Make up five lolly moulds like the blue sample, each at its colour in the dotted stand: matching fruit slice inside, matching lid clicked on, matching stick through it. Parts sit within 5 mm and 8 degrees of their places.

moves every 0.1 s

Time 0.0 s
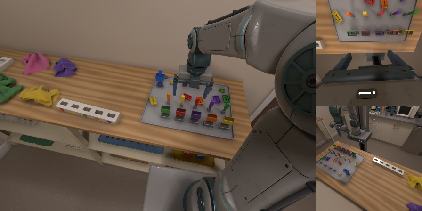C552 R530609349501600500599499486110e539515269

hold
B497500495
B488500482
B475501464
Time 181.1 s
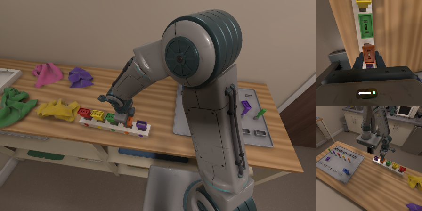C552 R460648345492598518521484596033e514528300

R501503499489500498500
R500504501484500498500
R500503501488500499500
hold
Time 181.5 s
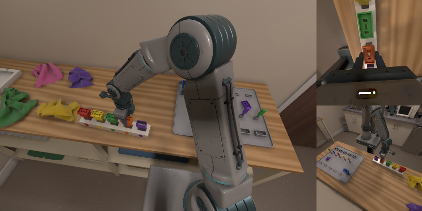C552 R460650345495600501521500598033e517532308

hold
hold
hold
R500500501
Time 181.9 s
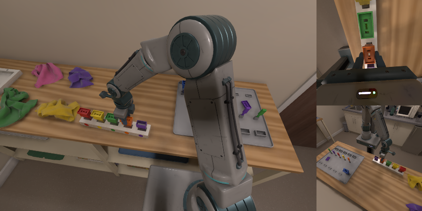C552 R460650345495600501521500598033e517532309

hold
R501501501
R501501500
hold
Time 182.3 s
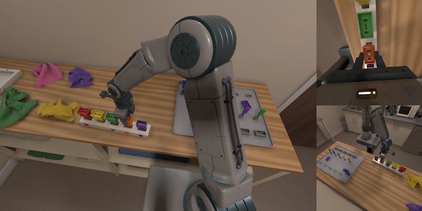C552 R460650345495600501521500598033e517533309

hold
R500505500
R500508501
R501509501
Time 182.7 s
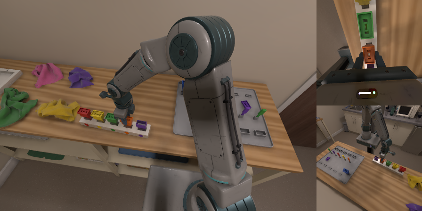C552 R459650346495600501521500598033e516533310

R501509501
hold
R501508501
R501501500
R500495500
R500494500
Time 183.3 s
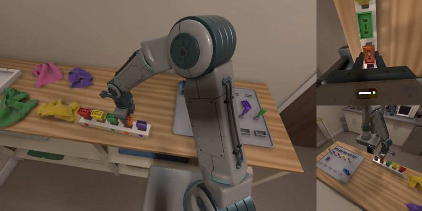C552 R460649345495600501521500598033e517532309

R500495500
hold
hold
hold
hold
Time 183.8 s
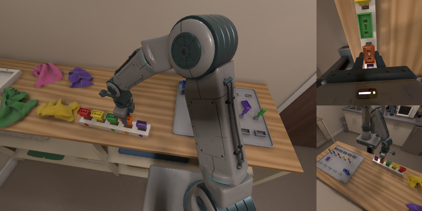C552 R460648345495600501521500598033e517532309

hold
hold
hold
R500499499
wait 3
R500503500
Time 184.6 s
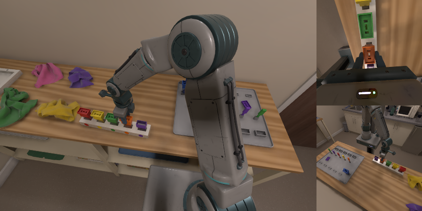C552 R460648345495600501521500598033e517532308

R500506500500500500523
R500505500
R501502500
hold
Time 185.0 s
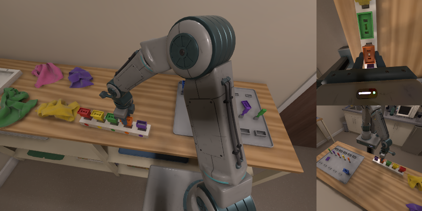C552 R460650345495600501521500598033e517533309

hold
R500500500
hold
hold
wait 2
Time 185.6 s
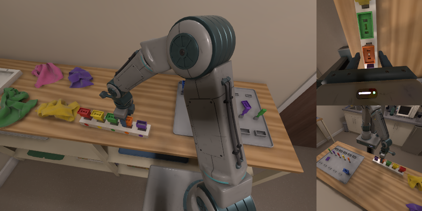C552 R460650345495600501521500598056e517533309

R500492500
R503484501
R518481504500501500500
R535483508500503500500
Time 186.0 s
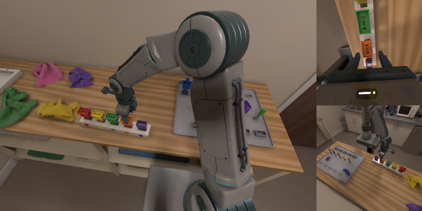C552 R465644346495600501522500598056e520530307

R548488511500506500500
R553493512500509501500
R555497513501511501500
R556499513501512501500
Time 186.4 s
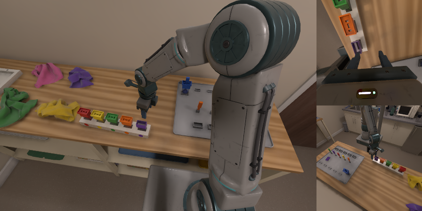C552 R488641352494600503535500594056e531525301

R555500513500512501500
R555501513500512500500
R555501513500512500500
R555500513501513501500
